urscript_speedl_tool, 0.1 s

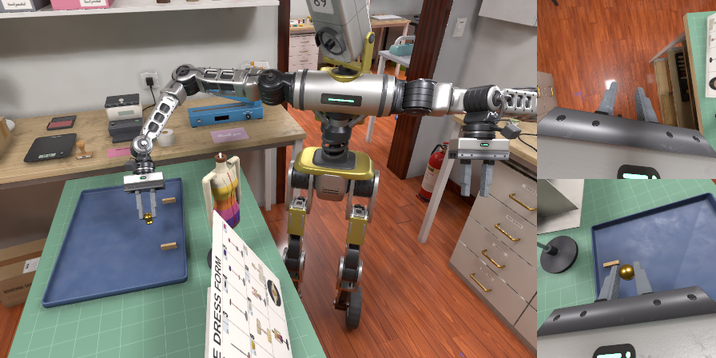R -359 649 774, 15 71 -69, -98 0 -21, 25. L 476 467 637, -3 87 -49, -100 0 6, 31. Base. Camera 751, 0 56 83, 100 0 0

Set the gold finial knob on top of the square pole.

speedl(in_tool([0.174, -0.127, -0.093, 0.12, 0.02, -0.09]), a=5) # right
rq_move(216) # right
speedl(in_tool([0.000, 0.000, 0.000, 0.00, 0.00, 0.00]), a=5) # left
rq_move(183) # left
set_base([0.000, 0.000, 0.00])
